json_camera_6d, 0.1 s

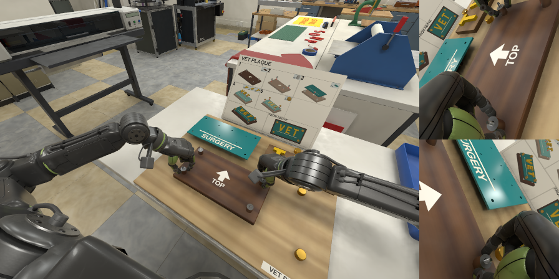R 173 130 552, 1 71 71, -12 -70 70, 10, tips 18 28 124, 18 61 126, 6 45 63, -10 43 56, -22 41 51. L -86 99 582, 0 71 70, -95 21 -21, 11, tips 18 -27 124, 17 -61 126, 7 -45 63, -10 -44 55, -22 -42 51. Base. Camera 531, 0 -71 -70
{"right": {"position": [0.173, 0.130, 0.552], "rotation": [-0.992, 0.092, -0.082, -0.123, -0.699, 0.704], "gripper": 0.010, "thumb": [0.018, 0.028, 0.124], "index": [0.018, 0.061, 0.126], "middle": [0.006, 0.045, 0.063], "ring": [-0.010, 0.043, 0.056], "little": [-0.022, 0.041, 0.051]}, "left": {"position": [-0.086, 0.099, 0.582], "rotation": [0.297, 0.668, -0.682, -0.955, 0.206, -0.214], "gripper": 0.011, "thumb": [0.018, -0.027, 0.124], "index": [0.017, -0.061, 0.126], "middle": [0.007, -0.045, 0.063], "ring": [-0.010, -0.044, 0.055], "little": [-0.022, -0.042, 0.051]}, "base": [0.000, 0.000, 0.000]}

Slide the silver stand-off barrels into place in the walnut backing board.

{"right": {"position": [0.174, 0.130, 0.552], "rotation": [-0.992, 0.091, -0.081, -0.122, -0.699, 0.705], "gripper": 0.032, "thumb": [0.016, 0.013, 0.124], "index": [0.016, 0.079, 0.125], "middle": [0.006, 0.045, 0.069], "ring": [-0.010, 0.041, 0.062], "little": [-0.021, 0.039, 0.056]}, "left": {"position": [-0.086, 0.099, 0.582], "rotation": [0.297, 0.669, -0.682, -0.955, 0.206, -0.214], "gripper": 0.035, "thumb": [0.016, -0.010, 0.124], "index": [0.016, -0.080, 0.126], "middle": [0.007, -0.045, 0.068], "ring": [-0.010, -0.042, 0.061], "little": [-0.021, -0.040, 0.055]}, "base": [0.000, 0.000, 0.000]}
